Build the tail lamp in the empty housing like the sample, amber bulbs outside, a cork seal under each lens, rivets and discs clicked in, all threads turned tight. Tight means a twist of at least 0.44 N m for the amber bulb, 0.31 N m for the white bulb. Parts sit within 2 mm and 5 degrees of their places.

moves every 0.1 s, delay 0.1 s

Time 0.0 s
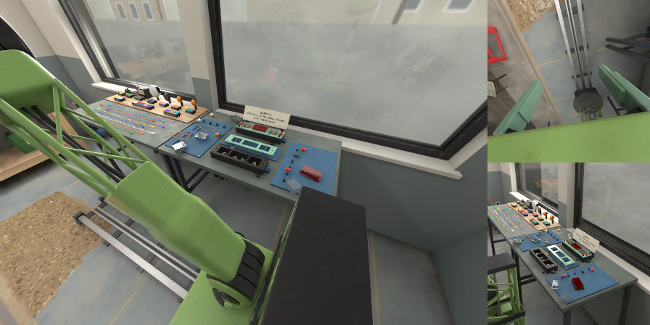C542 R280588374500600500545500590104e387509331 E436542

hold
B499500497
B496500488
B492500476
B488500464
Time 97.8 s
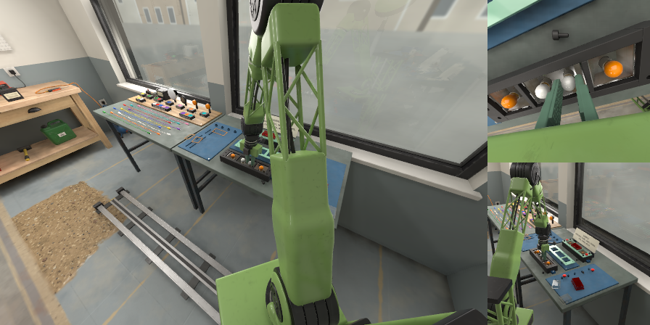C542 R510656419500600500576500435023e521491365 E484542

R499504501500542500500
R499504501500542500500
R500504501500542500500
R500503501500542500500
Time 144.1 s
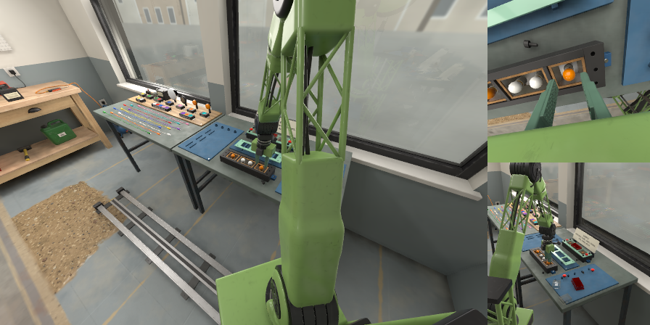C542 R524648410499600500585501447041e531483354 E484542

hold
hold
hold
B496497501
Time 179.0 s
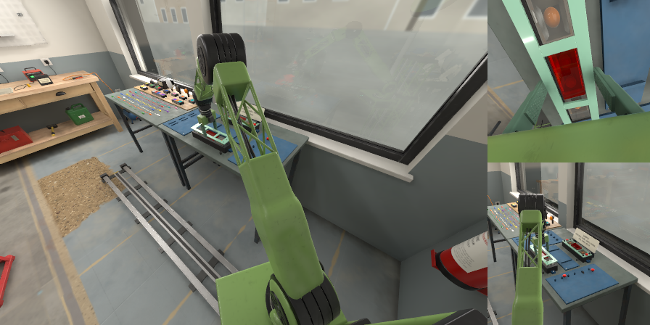C542 R446645485505600507562492578083e484523391 E484542

R500506499502500499500
R501505500
R501503502
R501501502499500501500
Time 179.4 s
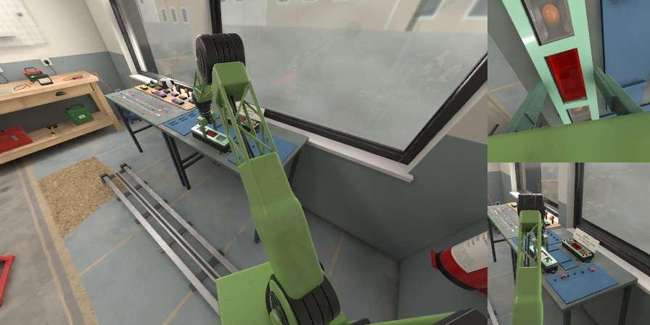C542 R446648485507599509562489578083e483523391 E484542

R501501501497500502500
R501501500495500504500
R500502500494500504500
R500502500495500504500
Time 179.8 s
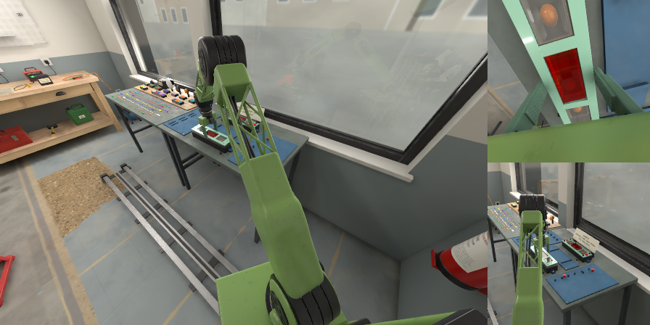C542 R447648485504600505562494578083e485524392 E484542

R499504500
R500504499
R499505499
R499504500
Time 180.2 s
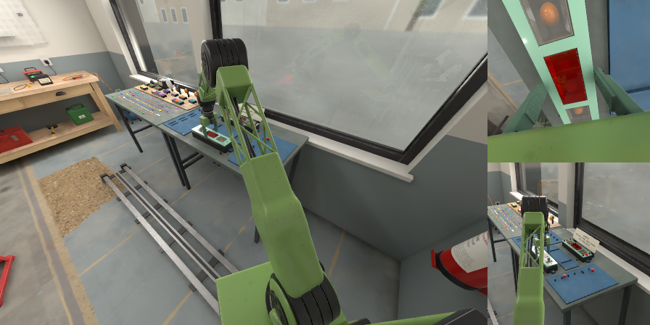C542 R446650485500600500562500578083e486526395 E484542

R499503500
R500503500
R500503500500500500510
R500502500500500500508
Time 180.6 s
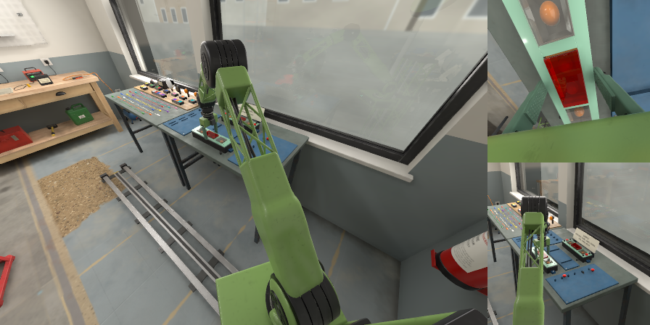C542 R446652485500600500562500578083e485527395 E484542

hold
hold
hold
hold
R500488500
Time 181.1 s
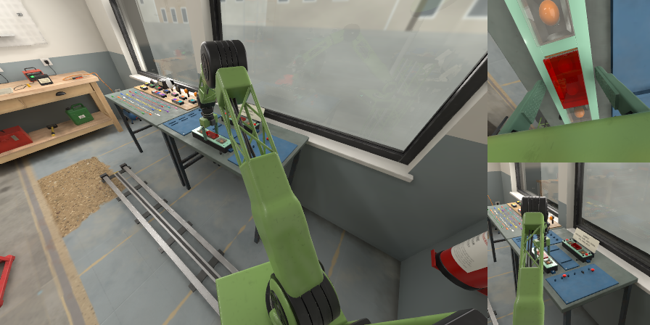C542 R446652485500600500562500578091e485527395 E484542

R502476501500502500500
R509468504500510499500
R519472509500519499500
R530488515501530498500
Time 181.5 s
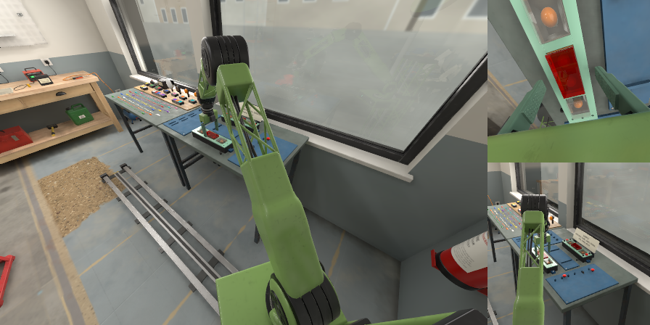C542 R448643486501600500567499574091e487524393 E484542

R538505519503539497460
R541515521503543497460
R541514520504543497460
R541514520504542497460
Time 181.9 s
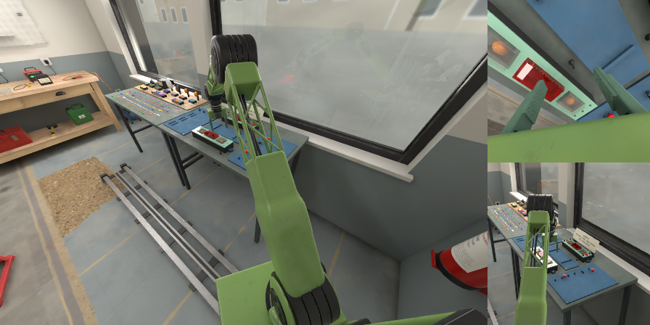C542 R465643494505600502597494522074e496525398 E484542

R541515520505541498460
R541515520506542498468
R541514520506542498500
R540514520507541499500
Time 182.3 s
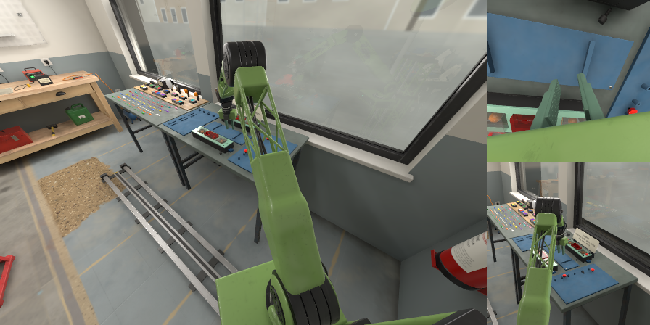C542 R480649502510599504594492467024e502529403 E484542

R541514521507541499500
R539513519507540499500
R530512515506531499500
R519506509505520499500
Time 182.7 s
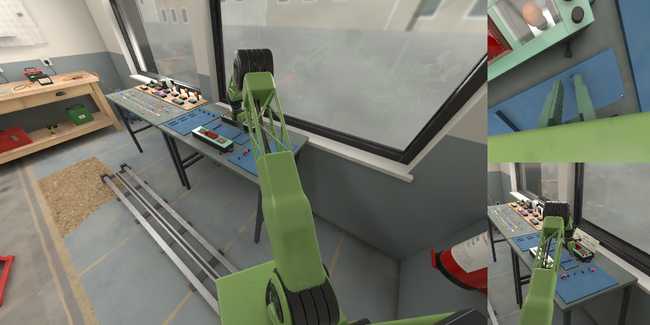C542 R499656511515599506553497415021e511536410 E484542

R509502505503510500500
hold
hold
hold
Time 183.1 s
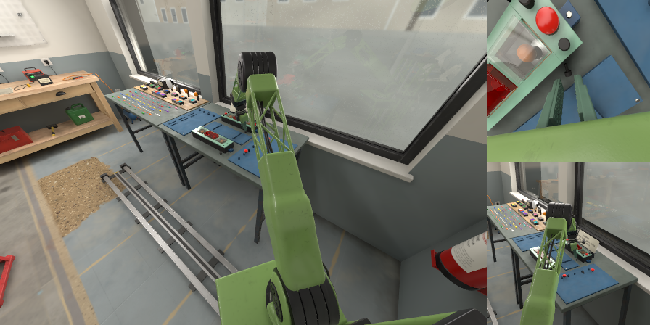C542 R503657513516598508541500409021e512536411 E484542

R501507501
R501513501
R502517501499499500500
R502515501
